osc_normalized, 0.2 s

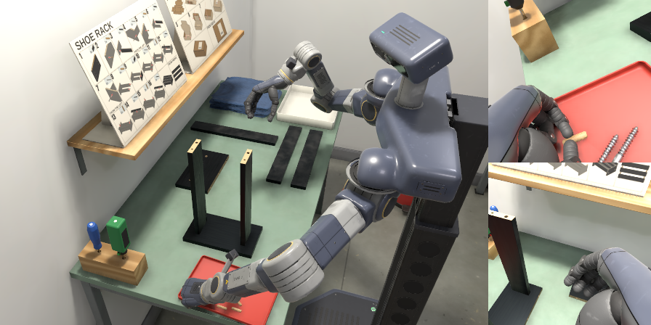R 443 -117 371, 0 50 -87, 100 -1 -1, 50, tips 15 14 125, 21 79 125, 4 79 126, -12 80 122, -28 82 109. L 482 330 0, -1 -27 -96, -100 4 0, 0, tips 18 -36 106, 19 -54 108, 7 -44 66, -10 -41 59, -21 -40 54. Base. Camera 138 1000 1093, 24 -75 -62, -95 -31 0

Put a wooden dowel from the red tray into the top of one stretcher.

[0.000, 0.000, 0.000, 0.000, 0.000, 0.000, -0.04, 0.000, 0.000, 0.000, 0.000, 0.000, 0.000, 0.000, 0.000, 0.000, 0.000, 0.000, 0.000, 0.000, 0.000, 0.000, 0.002, -0.004, 0.066, 0.000, 0.000, 0.000, 1.00, 0.000, -0.006, 0.000, 0.006, 0.012, -0.006, 0.000, 0.000, 0.000, 0.000, 0.000, 0.000, 0.000, 0.000, 0.000, 0.000, 0.000, 0.000]
